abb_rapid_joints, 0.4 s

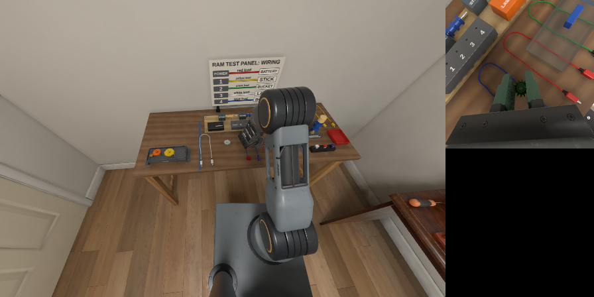R joints -9 37 121 -110 34 -29, 539 -27 73, 57 -45 -69, -62 -78 0, 21. Torso joints 467. Base. Camera 12 167 724, 58 0 -82, 1 -100 0
MoveAbsJ [-8.7,36.7,121.0,-110.2,34.3,-29.1], vmax, fine, tool0;
g_MoveTo 21.0;
Set_torso [467.0];
Set_base [0.0,0.0,0.0];

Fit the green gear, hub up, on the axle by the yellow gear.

MoveAbsJ [-18.5,28.4,124.5,-100.7,34.0,-37.8], vmax, fine, tool0;
g_MoveTo 0.0;
